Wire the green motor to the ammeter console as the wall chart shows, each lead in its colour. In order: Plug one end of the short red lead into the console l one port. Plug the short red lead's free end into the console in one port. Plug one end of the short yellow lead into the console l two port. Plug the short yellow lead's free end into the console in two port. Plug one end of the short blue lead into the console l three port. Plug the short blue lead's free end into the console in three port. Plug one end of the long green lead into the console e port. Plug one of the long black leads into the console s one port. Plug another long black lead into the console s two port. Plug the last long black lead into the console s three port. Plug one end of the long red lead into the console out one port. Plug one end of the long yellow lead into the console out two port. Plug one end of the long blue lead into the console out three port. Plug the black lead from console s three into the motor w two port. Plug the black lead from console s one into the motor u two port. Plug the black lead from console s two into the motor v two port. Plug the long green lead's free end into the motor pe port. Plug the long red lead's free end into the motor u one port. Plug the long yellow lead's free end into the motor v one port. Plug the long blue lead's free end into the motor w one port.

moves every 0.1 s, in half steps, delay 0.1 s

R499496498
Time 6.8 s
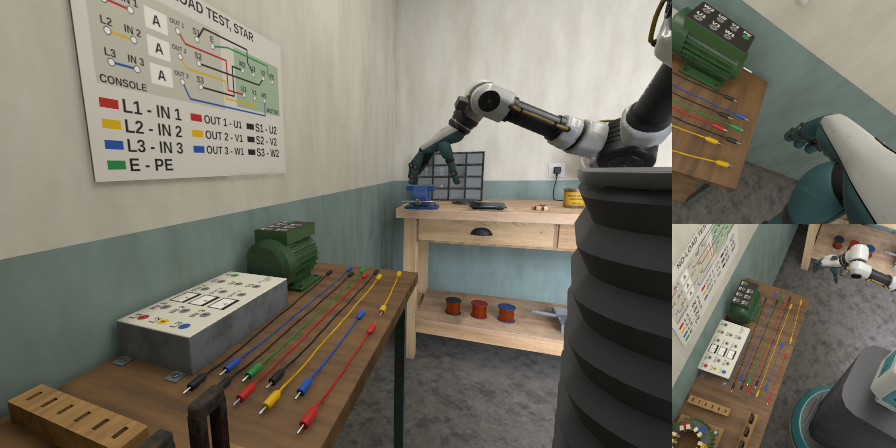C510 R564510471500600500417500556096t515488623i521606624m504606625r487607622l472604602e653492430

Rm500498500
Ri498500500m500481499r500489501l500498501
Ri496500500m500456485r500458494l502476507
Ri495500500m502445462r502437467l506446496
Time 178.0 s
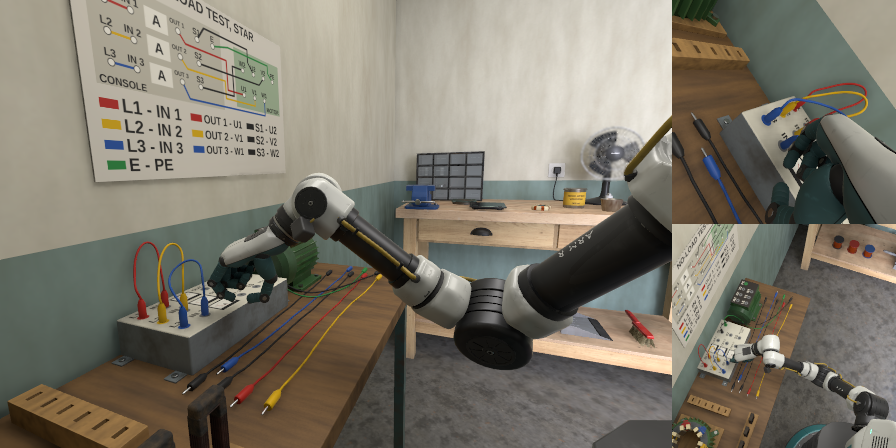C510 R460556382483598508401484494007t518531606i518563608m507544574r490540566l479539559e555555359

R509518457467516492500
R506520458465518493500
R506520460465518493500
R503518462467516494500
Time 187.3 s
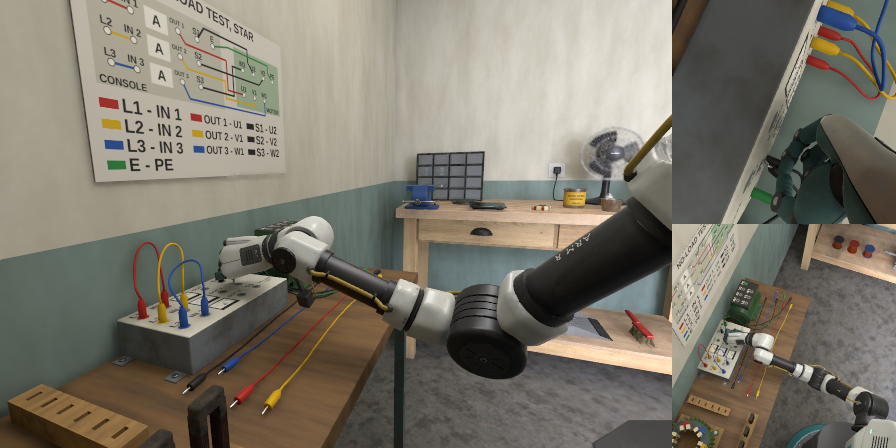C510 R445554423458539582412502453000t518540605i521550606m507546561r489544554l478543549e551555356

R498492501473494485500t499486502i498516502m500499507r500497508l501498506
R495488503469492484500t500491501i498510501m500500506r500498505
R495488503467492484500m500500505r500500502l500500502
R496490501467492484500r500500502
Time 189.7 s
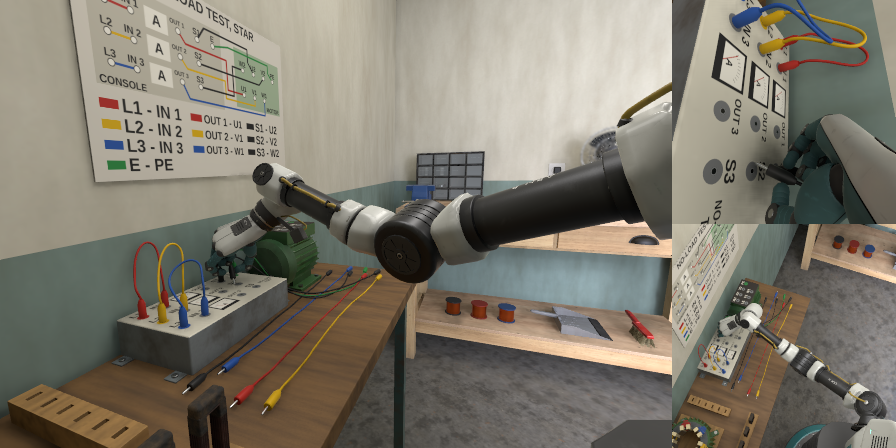C510 R441557425468586540419497442006t517531606i518562608m506543575r490541566l479539559e529526366

Rt500502500i501495500
Rt500498500i500495500
Rt500497500i500495500
Rt500501499i500498499m500500499
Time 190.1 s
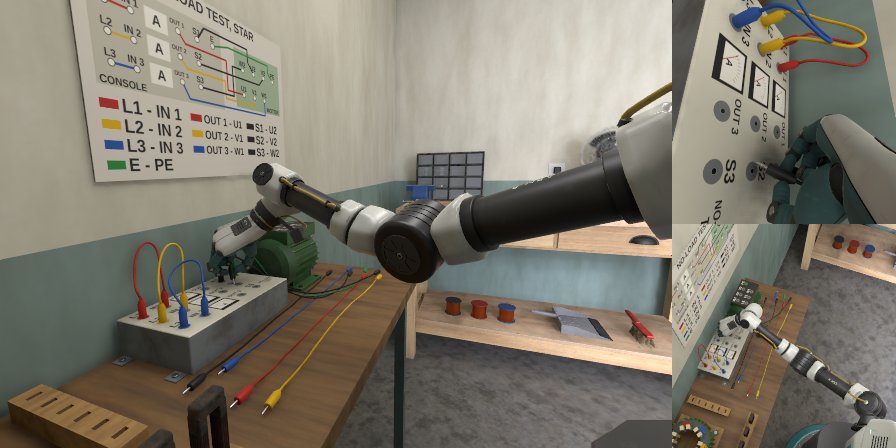C510 R441557425468586540419497442003t517532607i518557608m506543575r490541566l479539559e529526366

Rt501507497i501495496m500500497r500500498l500500498
Rt501511495i502493494r500500497
Ri502492495m500500497l501500497
Rt501510496i502492496m500500497r500500497
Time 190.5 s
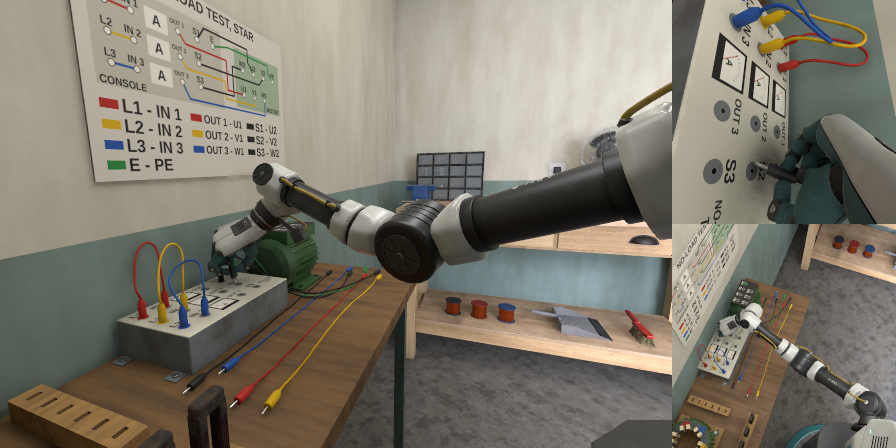C510 R441557425468586540419497442000t518534605i519555606m506544572r490541564l479539558e529526366

Rm500500497r500500497l501501498
Ri500491496m500500497l500500498
Rm500500497r500500497l500500498
Rm500500497l500500498
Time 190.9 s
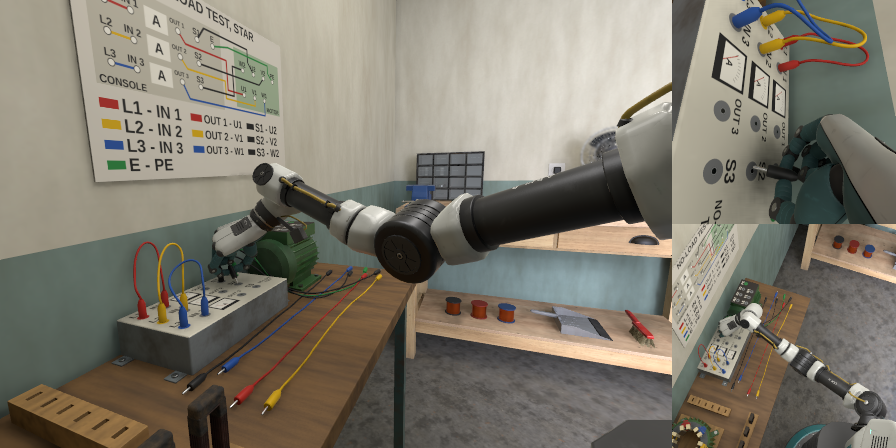C510 R441557425468586540419497442000t517535605i519555607m506544568r490541560l479540555e529526366

hold
Rm500500497r500501497l500501498
hold
Rt501507497i501493496r500500499
Rt500502499i500497499m500500501r500499501l500500501
Rt500499500i500501500m500500502
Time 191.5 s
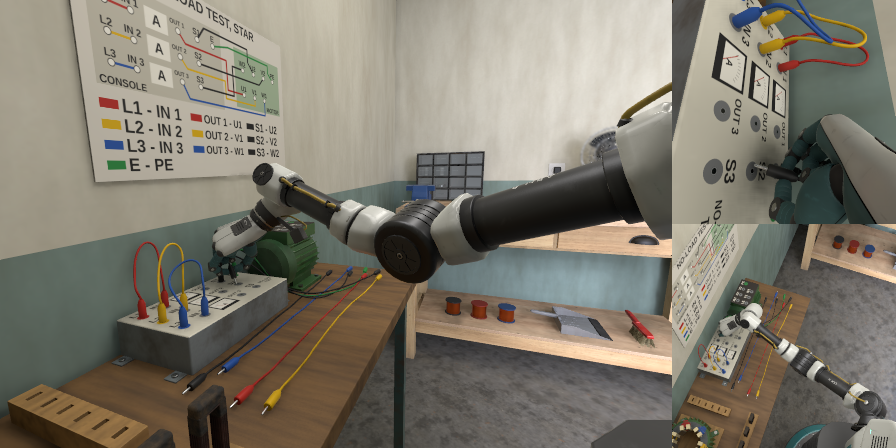C510 R441557425468586540419497442000t517535605i519555607m506544564r490541557l478541552e529526366

Rt500496501i500503500r500500501
Rt500494501i499504499
Rt500494501i499507499m500500504r500500503l501499502
Rt500498500i499506500m500500506r500500504l501498503
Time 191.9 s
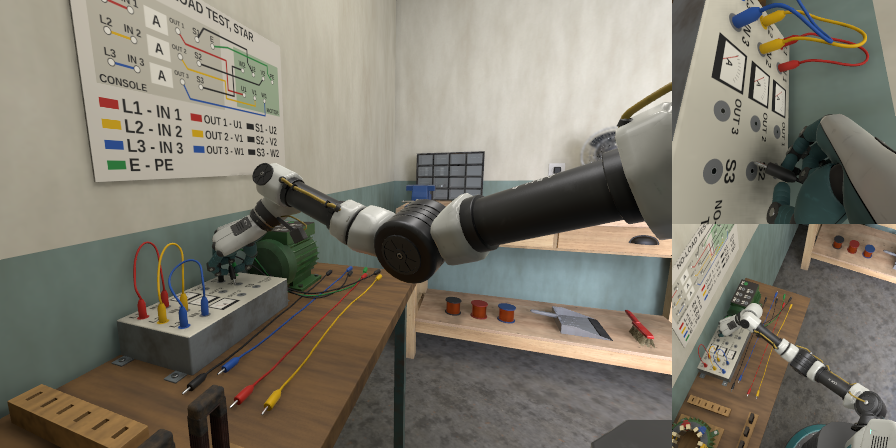C510 R441557425468586540419497442005t517530606i518559607m506544566r490540559l478540553e529526366

Rt501501500m500500506r500499504l501498503
Ri500501501m500500504r500500502l501499503
Rr500500502l500500502
R503492495t500501500m500500502r500500502
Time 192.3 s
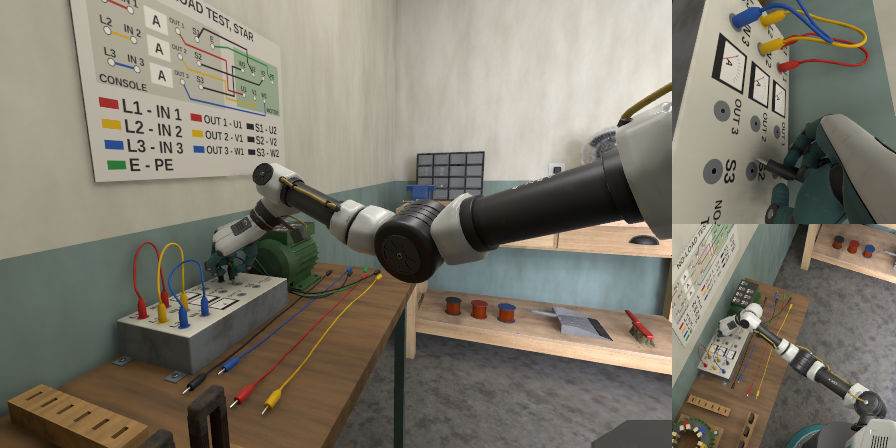C510 R441557425468586540419497442008t518530606i518564608m506543573r490540563l479538557e529526366

R504492493r500500502l500500501
R504492493r500500502l500500501
Rl500500501
Rl500501501
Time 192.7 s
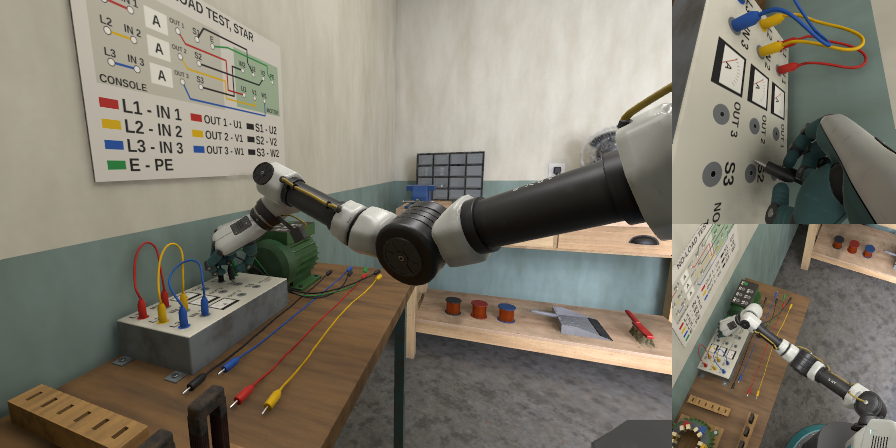C510 R441556425468586540419497442007t518531607i518564608m506543574r490540565l479538559e530527366

R503496497
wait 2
R501496494t500505500i501495500
hold
R501498494t500504500i500494500
Ri500494500
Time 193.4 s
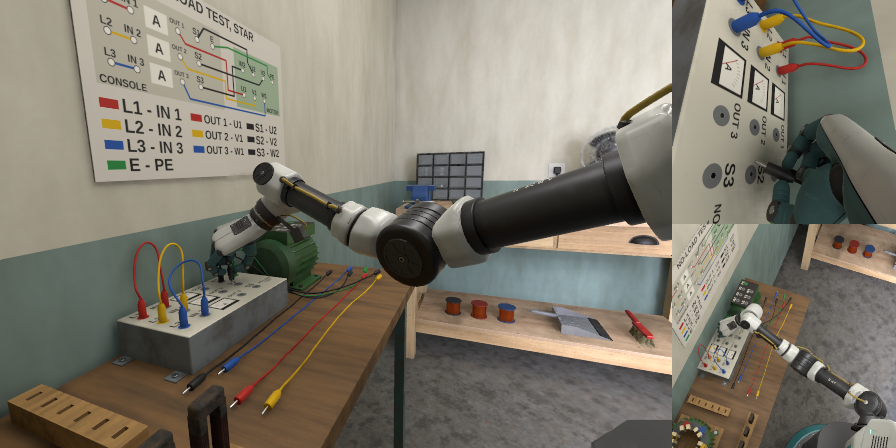C510 R441556424468586540419497442002t518534607i519560608m506543574r490540566l479539559e530527366

Rt500499499i500497498
Rt500503497i501495496m500500497r500501498l500500498
Rt501508495i502492494r500500497l501500497
Rm500500497
